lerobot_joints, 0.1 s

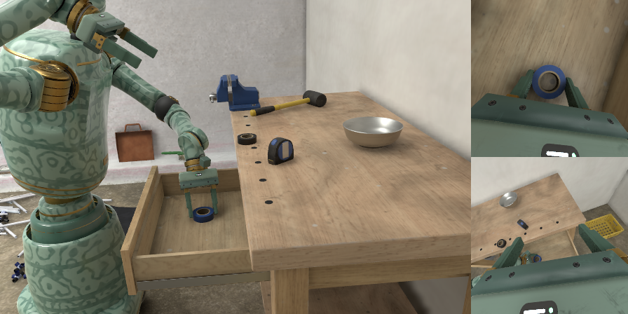R joints 85 115 -22 135 -106 85 17, 407 -418 491, 81 -10 -59, -13 -99 -2, 110. L joints 72 -14 -84 61 -140 64 -26, 485 -235 19, 8 -51 -86, -99 -16 0, 61. Torso joints 172. Camera 562 -1279 590, 2 93 -36, 100 -5 -6
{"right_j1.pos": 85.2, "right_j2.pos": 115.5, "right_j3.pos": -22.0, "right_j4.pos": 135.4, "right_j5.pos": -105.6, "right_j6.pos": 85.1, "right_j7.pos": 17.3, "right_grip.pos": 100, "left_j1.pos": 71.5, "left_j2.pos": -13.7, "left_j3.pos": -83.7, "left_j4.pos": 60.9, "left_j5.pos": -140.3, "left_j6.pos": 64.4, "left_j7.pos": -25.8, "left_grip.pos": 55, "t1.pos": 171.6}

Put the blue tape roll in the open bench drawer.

{"right_j1.pos": 85.4, "right_j2.pos": 115.6, "right_j3.pos": -22.2, "right_j4.pos": 135.5, "right_j5.pos": -105.5, "right_j6.pos": 85.0, "right_j7.pos": 17.3, "right_grip.pos": 68, "left_j1.pos": 71.5, "left_j2.pos": -13.8, "left_j3.pos": -83.7, "left_j4.pos": 60.7, "left_j5.pos": -140.3, "left_j6.pos": 64.4, "left_j7.pos": -26.0, "left_grip.pos": 76, "t1.pos": 171.6}
